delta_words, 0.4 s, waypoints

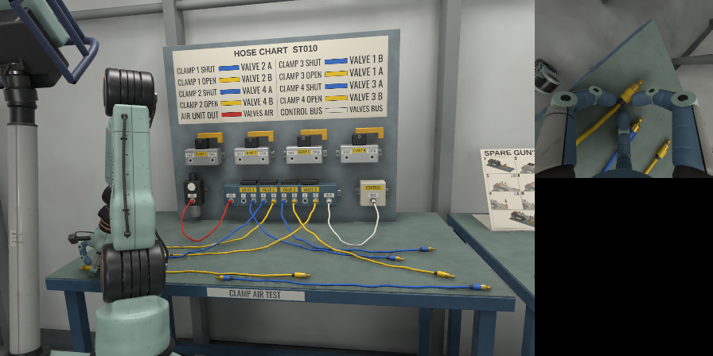R -540 456 1037, -48 87 13, -19 -25 95, 24, tips 0 -20 132, 17 10 132, -17 10 132. Base. Camera 463, -1 19 98, 100 4 0

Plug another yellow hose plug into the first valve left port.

R down 6 tipaway 0 close 20t500504500i496498500m505497500 B500500500
